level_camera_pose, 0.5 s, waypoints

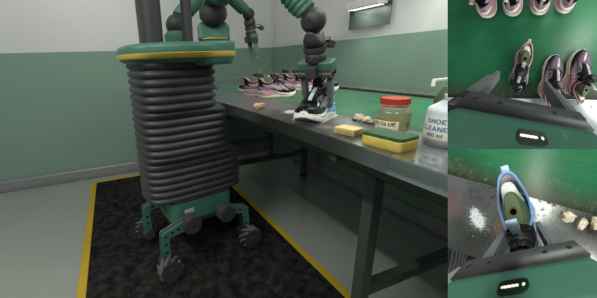R 314 147 963, 19 95 23, 77 0 -63, 69. L 200 -10 1930, 15 99 3, 18 0 -98, 110. Base. Camera 989, -1 30 95, 100 4 0
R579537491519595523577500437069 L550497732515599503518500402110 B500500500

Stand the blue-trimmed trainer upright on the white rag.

R578537491519595523577501437110 L550498732515599503519500402110
